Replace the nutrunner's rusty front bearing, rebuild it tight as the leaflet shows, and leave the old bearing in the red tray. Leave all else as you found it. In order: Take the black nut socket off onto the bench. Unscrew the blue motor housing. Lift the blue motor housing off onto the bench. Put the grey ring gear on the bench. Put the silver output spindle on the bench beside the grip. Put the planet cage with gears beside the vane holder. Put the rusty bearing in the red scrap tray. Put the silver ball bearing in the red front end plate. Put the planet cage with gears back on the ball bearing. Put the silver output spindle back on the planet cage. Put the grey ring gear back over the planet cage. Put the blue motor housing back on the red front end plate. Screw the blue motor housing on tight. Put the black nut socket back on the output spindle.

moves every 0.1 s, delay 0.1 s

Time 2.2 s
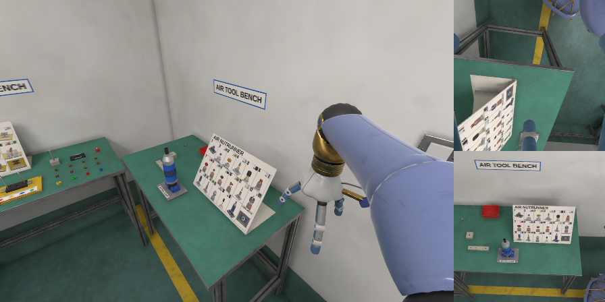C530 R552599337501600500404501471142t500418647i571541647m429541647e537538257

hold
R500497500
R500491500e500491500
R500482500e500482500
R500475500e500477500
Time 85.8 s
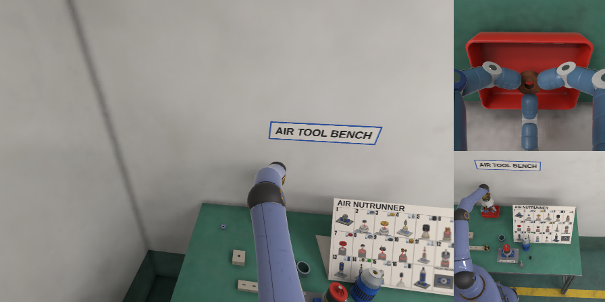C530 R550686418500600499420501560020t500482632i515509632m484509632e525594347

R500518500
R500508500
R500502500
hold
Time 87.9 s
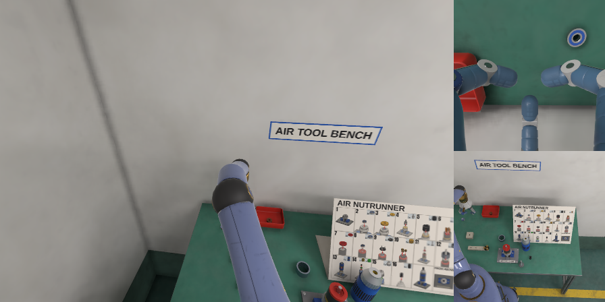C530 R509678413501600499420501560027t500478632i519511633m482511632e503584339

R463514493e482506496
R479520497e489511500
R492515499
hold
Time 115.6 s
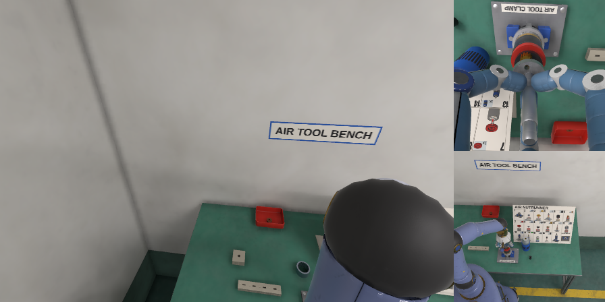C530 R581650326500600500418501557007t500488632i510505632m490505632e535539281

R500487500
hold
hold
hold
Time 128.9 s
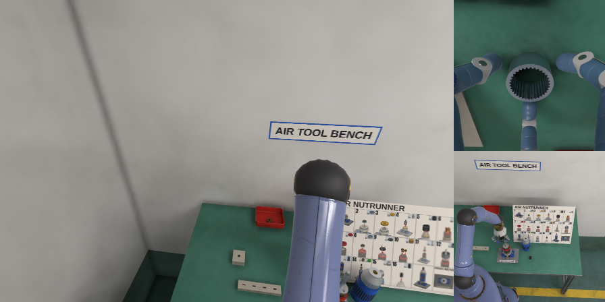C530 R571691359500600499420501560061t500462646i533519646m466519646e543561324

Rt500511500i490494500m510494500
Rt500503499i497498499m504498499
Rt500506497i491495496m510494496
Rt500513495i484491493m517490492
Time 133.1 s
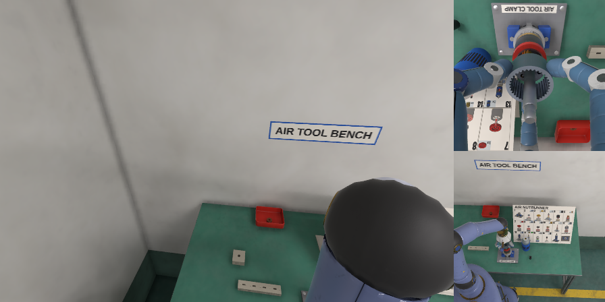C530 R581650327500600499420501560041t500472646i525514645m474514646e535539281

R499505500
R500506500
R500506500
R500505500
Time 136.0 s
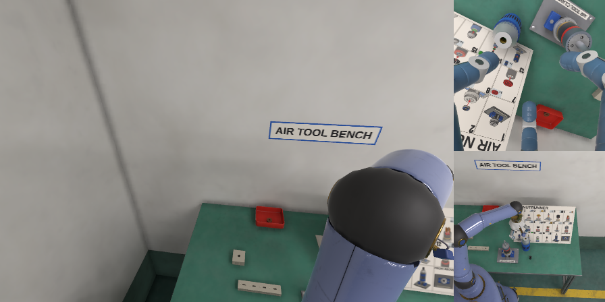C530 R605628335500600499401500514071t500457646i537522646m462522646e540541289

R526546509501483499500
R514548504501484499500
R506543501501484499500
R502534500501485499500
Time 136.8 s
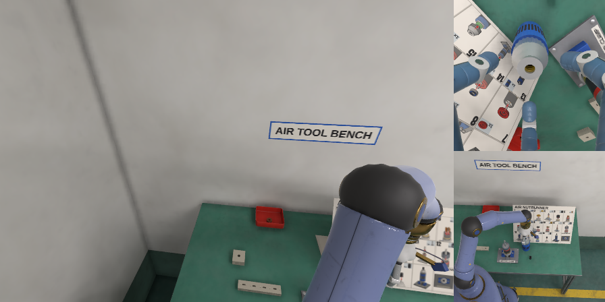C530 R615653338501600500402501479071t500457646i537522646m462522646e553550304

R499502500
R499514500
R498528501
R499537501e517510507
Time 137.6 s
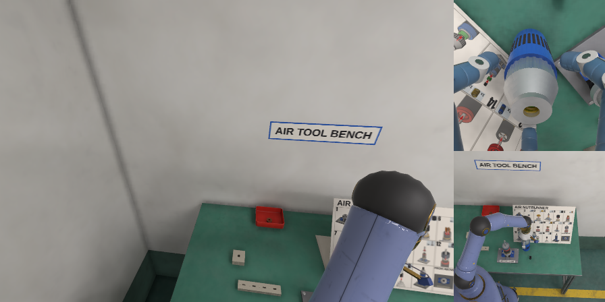C530 R615670339500600500402500479071t500457646i537522646m462522646e561555307

R498508500e506502497
hold
hold
R500500500
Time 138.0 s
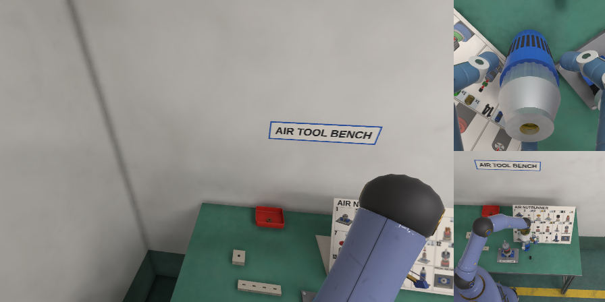C530 R614674339501600500402501479071t500457646i537522646m462522646e564556306

hold
Rt500502500i498499500m502499500
R501500499t500508500i493496500m507496500
R502500499t500512500i490494500m510494500
R501500499t500512500i490494500m510494500
Rt500501500i498499500m503499500
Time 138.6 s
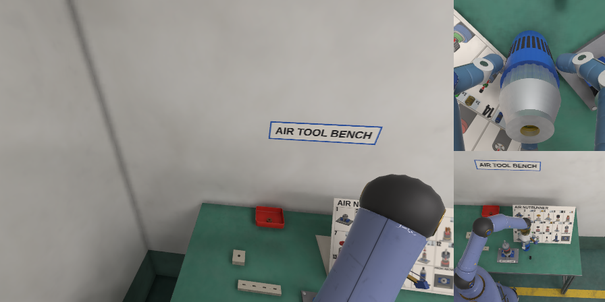C530 R615674339501600500402501479058t500464646i532519646m467519647e564556306

Rt500509497i486492495m514492495
R500500500t500519492i475485488m526485488
R500500500500499500500t500525489i469482483m531482483
R500498500t500524490i470482484
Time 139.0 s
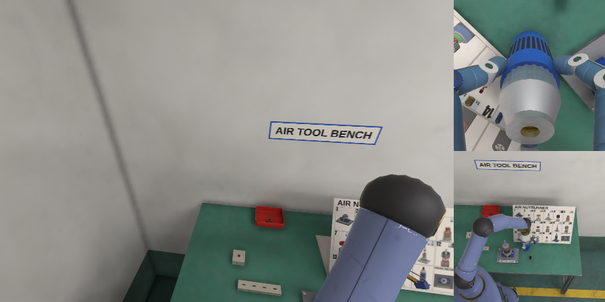C530 R615674339501600500402501479052t500467646i530517646m470517646e564556306

R500490501
R500480501500499500500i470482485m530483485
R499467500500498500500
R499456499500497500500
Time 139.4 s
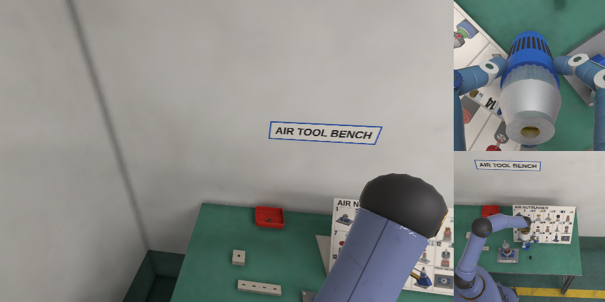C530 R615669339501600500403501477051t500467646i530517646m471517646e563555305

R499447499500497500500
R498444500500497500500
R498445500500497500500
R497445500499496500500
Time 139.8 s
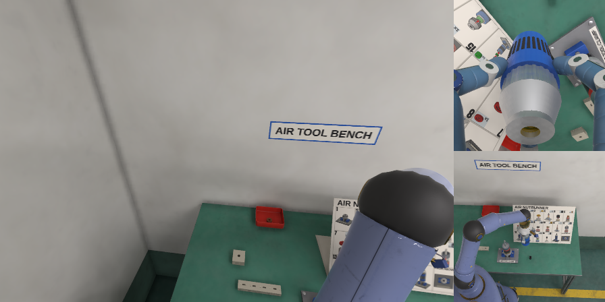C530 R614648339501600500404501473051t500467646i530518646m471517646e556548297

R495445499499496501500
R493444497500497501500
R489445495500497500500
R484448493500497500500
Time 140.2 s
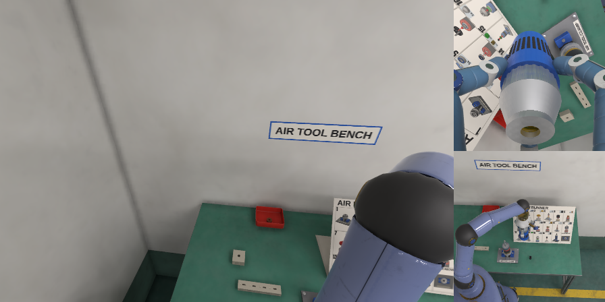C530 R612625338501600500405501468051t500467646i530518646m471517646e550544290

R477454490500496500500
R469462487500496501500
R460478485500497501500
R454495484499497501500
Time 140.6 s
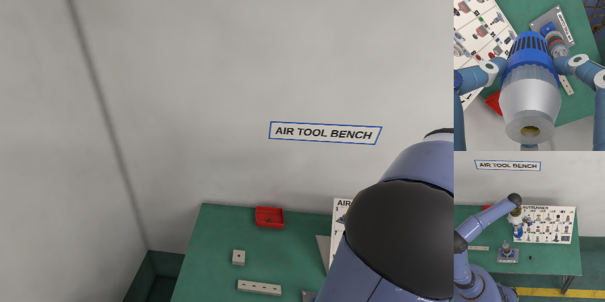C530 R601608333501600501407502464051t500467646i529518646m471517646e541539281

R455512483499497501500
R461525485500497501500i471481485m530484485
R474535491500496501500
R486539497499496500500
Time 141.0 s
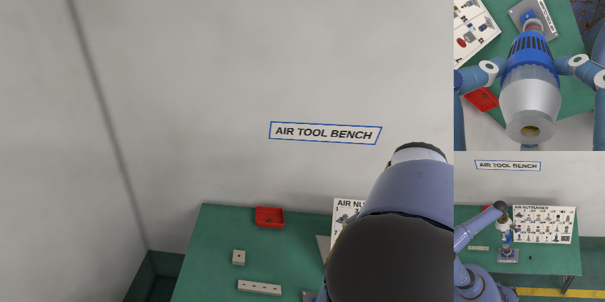C530 R584615327501600501408501460051t500467646i530518646m471517646e530537269

R495535501499497500500
R498525501500497500500
R499512500
R500503500
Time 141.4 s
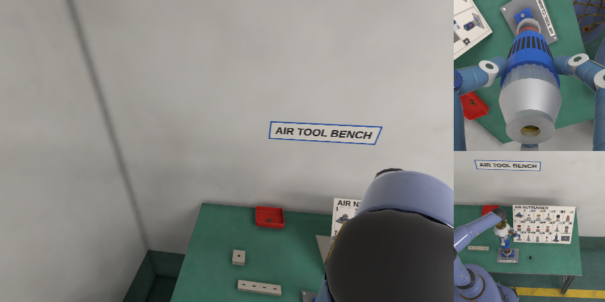C530 R582629326501600500411501455051t500467646i530517646m471517646e530537269

hold
hold
R499508501
R499519503
R500530503
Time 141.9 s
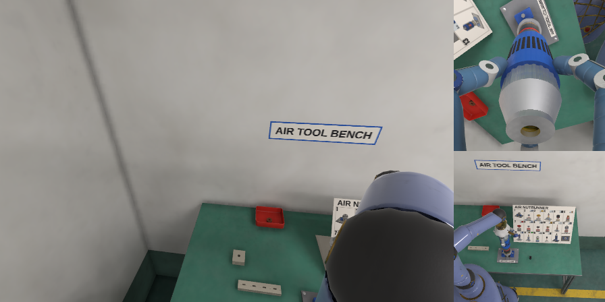C530 R582630327501600500411501455051t500467646i530517646m471517646e531537270

R502535501
R502538499
R501537499
R500531499
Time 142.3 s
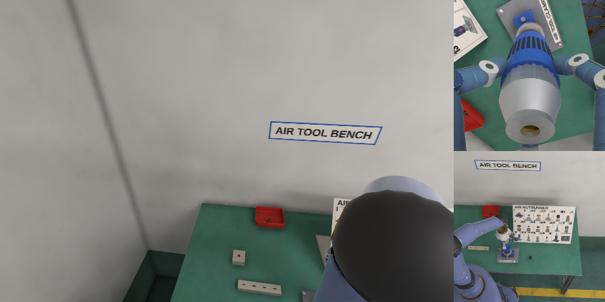C530 R582645328501600500411501455051t500467646i530517646m471517646e536538277

R499522498500501500500
R500511499500508500500
R500503500500518500500
R500499500501535499500i471480485m529482485
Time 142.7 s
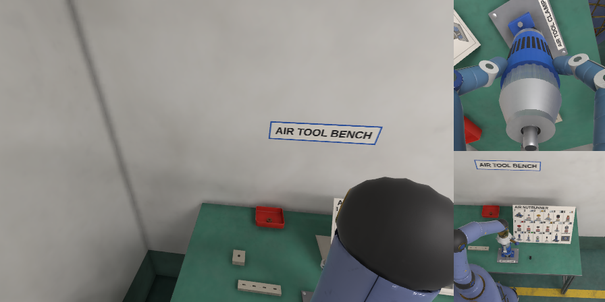C530 R582655327500600500409500459051t500467646i530517646m471517646e539540282

R499499500500549499500
R500499500500555500500
R500499500500557500500
R500499500500557500500
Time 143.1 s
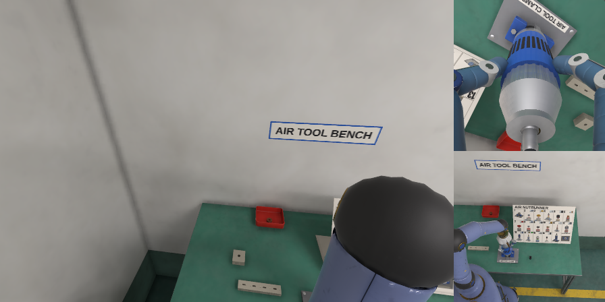C530 R582656327501600499402501519051t500467646i530517646m472517646e539540283

R500499500500556500500
R500499500500556500500
R499499500500557500500
R499499500500557500500
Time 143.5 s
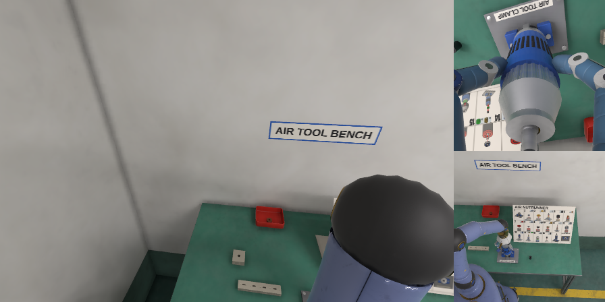C530 R581656327500600499447501585051t500467646i531516646m472517646e538540284

R500499500500557500500i470482484m527482485
R499499501500557500500
R499500501500556500500
R499500501500556500500
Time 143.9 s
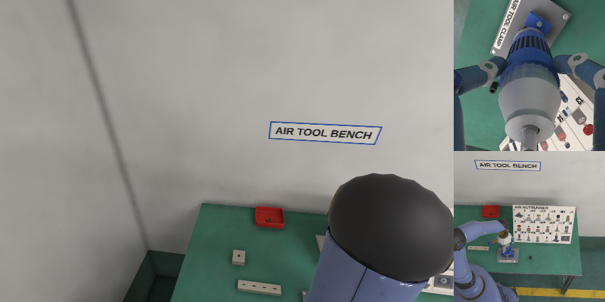C530 R581656327499600499525501597051t500466646i530516646m471516646e538540284

R499500500500557499500
R499500501500557499500
R500499501500557500500
R500500501501557500500
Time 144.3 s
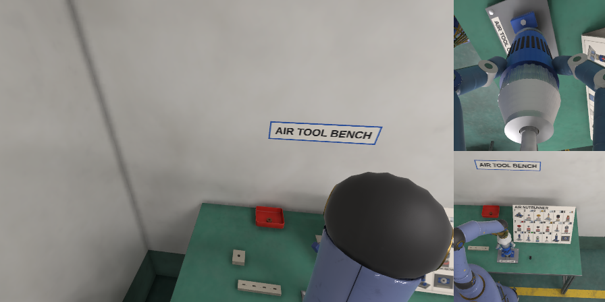C530 R581656328499600499588501548051t500466646i530517645m471516646e537540285

R499500501501556500500
R500500501500556500500i472481485
R500500501500556500500
R500499501500557499500
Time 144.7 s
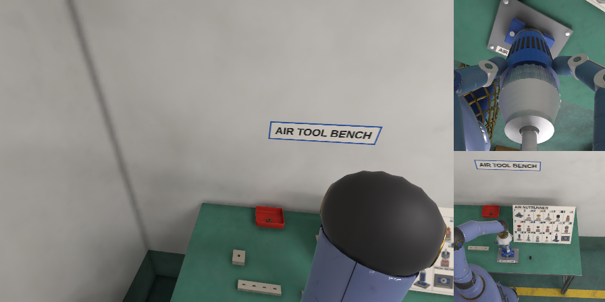C530 R581656328499600501595501469051t500466646i529517645m471516646e536540286

R500499501500557500500
R500500501500556500500
R500500500500556500500
R500500501500556500500
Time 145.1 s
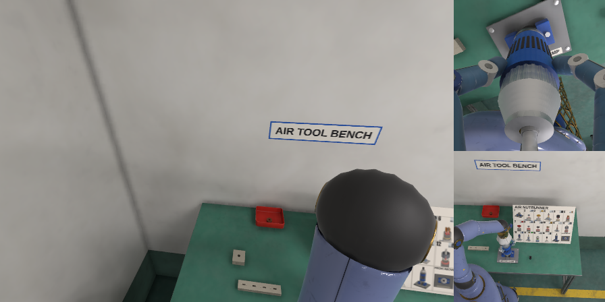C530 R581656327499600501542501409051t500466646i530517645m471516646e535540286

R500500501500553500500
R500500501500534500500
R500500500499513500500
hold
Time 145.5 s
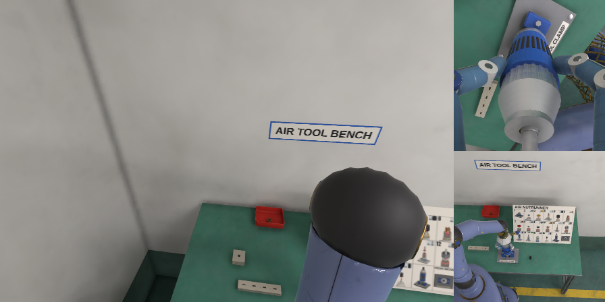C530 R581656327500600501475501403051t500466646i530517645m471516646e534540287

R500500500500500500500
hold
Rt500519493i478485490m522486490
Rt500507498i492495498m508495498
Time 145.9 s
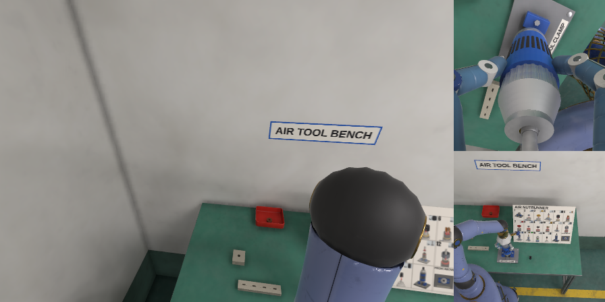C530 R581656327500600501473501404051t500466646i530517645m471516646e534540287

R501500500500499500500t500499500i500500501m499500500
R501500500500496500500t500499500i501501500m499501500
R501500501500491500500t500498500i501501500m499501500
R500500501500473500500t500498500i502500500m499501500
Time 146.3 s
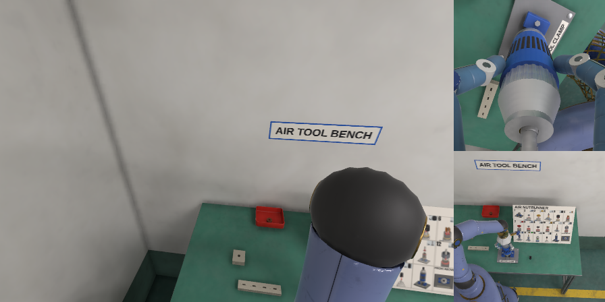C530 R582656327500600501477501403056t500464646i531518646m469517646e534540287

R500500500500454500500t500495500i504502500m496503500
R500500499500444500500i504502500m495504500
R500500500500442500500m496503500
R499500500500442500500t500498500
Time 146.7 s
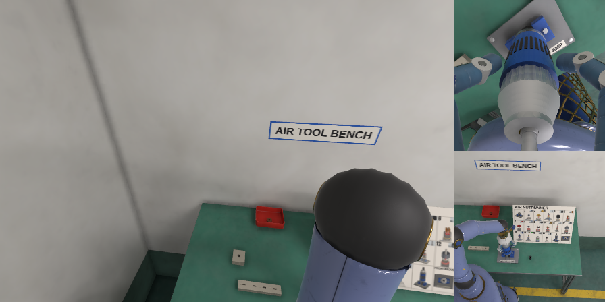C530 R582656327500600501540501408065t500460646i535520646m465520646e535540287

R500500500500442500500
R500500500500442500500t500499501
R500500500500443500500
R500500499500443500500
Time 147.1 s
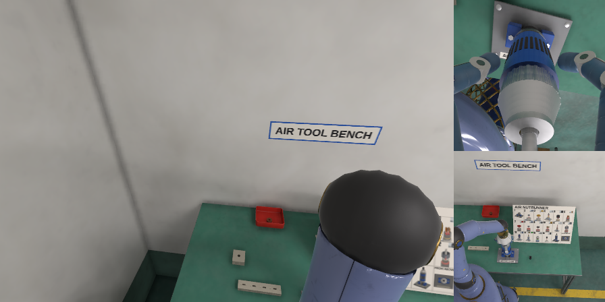C530 R581656328499600500591501459067t500458646i536520646m464521646e536540286

R500500499500443500500
R500500500500442500500
R500499501500443500500
R500499501500442500500
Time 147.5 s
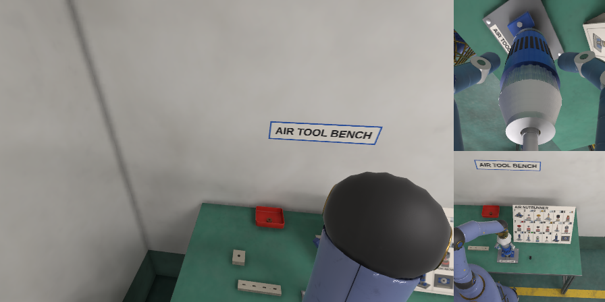C530 R581656327500600500588500548067t500458647i536520646m464521646e537540285

R500499501500442500500
R500500500500442500500
R500500500500442500500
R500500500500442500500
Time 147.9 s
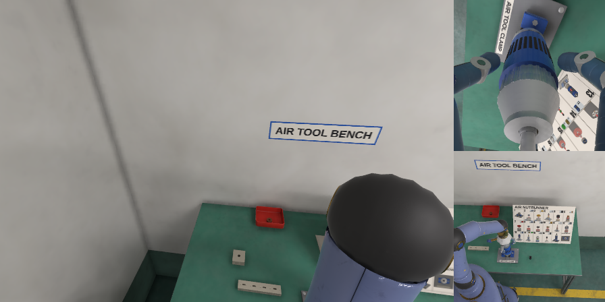C530 R581656327500600500523500597067t500458647i536520646m463521646e537540284

R501500500500442500500
R501500499499443500500
R500500499500442500500
R500500500500442500500
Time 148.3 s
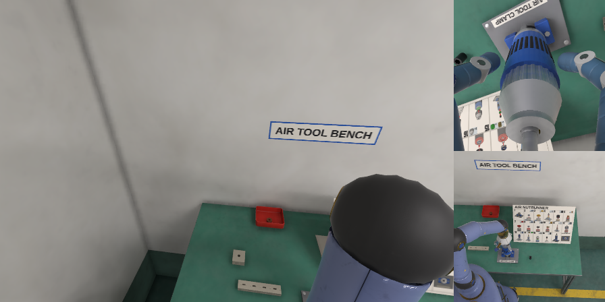C530 R581656327500600499444501583067t500458647i536520646m463521646e538540284

R500501500500442500500
R500500501500442500500
R500500500500446500500
R500499500500466500500
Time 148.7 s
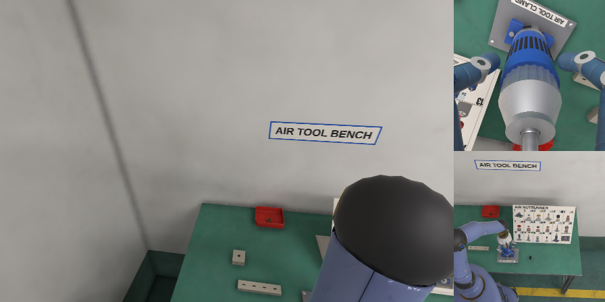C530 R581656327500600500401500514067t500458647i536520646m463521646e539540283

R500500500500487500500
hold
R500500500500500500500
hold
Rt500503500i498499501m502499501
R499499500t500509500i493497501m507496501
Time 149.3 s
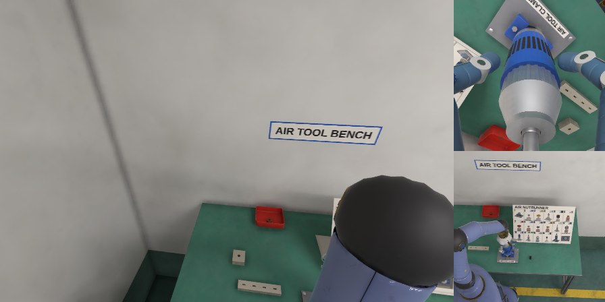C530 R582656327500600500400500493067t500458647i536520646m463521646e539540283

R499499500500502500500t500512500i490495500m510494500
R500499500500504500500t500511500i490495500m511494500
R500499500500509500500t500507498i492495497m508495497
R499500500500527500500t500516493i480488491m519488491
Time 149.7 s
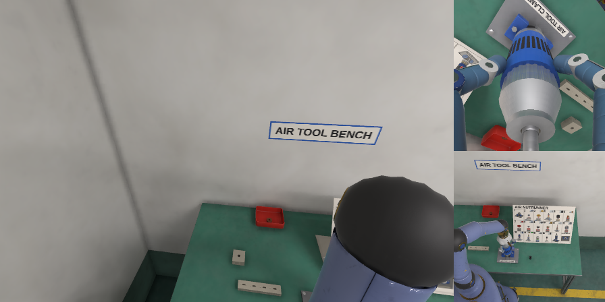C530 R582656327500600500400500497054t500466648i531518648m470518648e539540283

R499500499500546500500t500525488i469481482m530482483
R500499500500555500500t500526489i469482483
R500499500500557500500i470482484
R500498500500558500500
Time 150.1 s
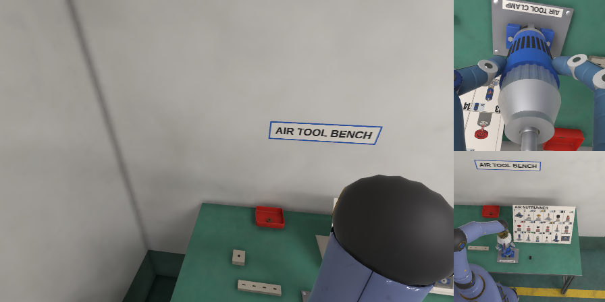C530 R581656327500600499419501558051t500466646i529517646m471516646e539540283

R500498500500558500500
R500498500500557500500
R500499500500557500500
R500499501500558500500
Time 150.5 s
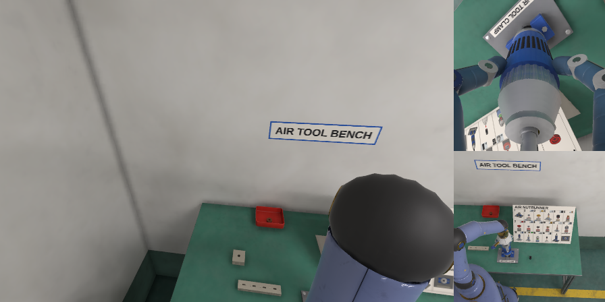C530 R581656327500600499488501599051t500466646i529517646m471516646e538540284

R500499501500557500500
R500499501500558500500
R500498501500558500500
R500498501500557500500
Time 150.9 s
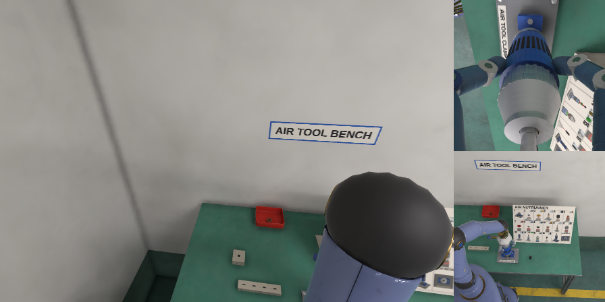C530 R581656327499600499557501582051t500466646i529517646m471516646e537540285

R500498501500557500500i471481484
R500498501500557500500
R500498501500558500500
R500498501500558499500
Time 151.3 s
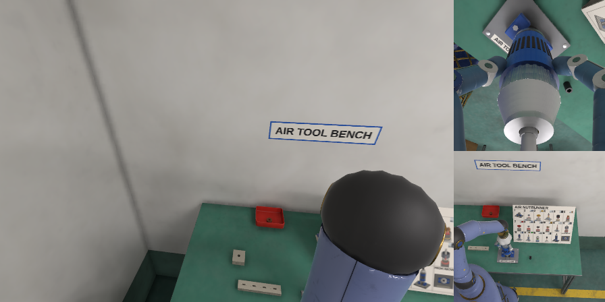C530 R581656327499600500600501503051t500466646i529517646m471516646e537540286

R500498501500557499500
R500498501500558500500
R500498501500558500500
R501498501500558500500
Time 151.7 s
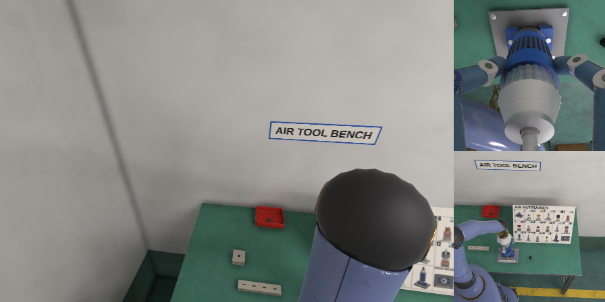C530 R581656327499600500569501428051t500466646i529517646m471517646e536540287

R501498501500557500500i472480485
R501498500500558499500
R501498500500554499500
R501498500500535500500
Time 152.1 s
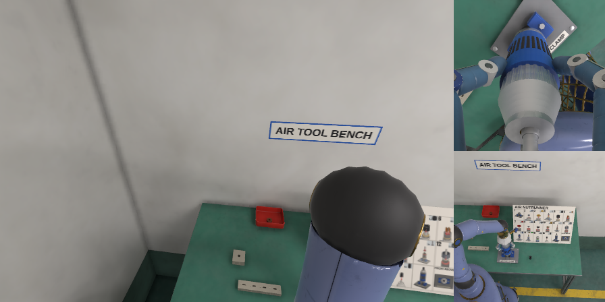C530 R581656327500600500493500400051t500466646i529517646m471516646e534540288

R501498500500513500500
hold
hold
Rt500519493i478484490m522487490
R501498500500498500500t500507498i492494497m508495497
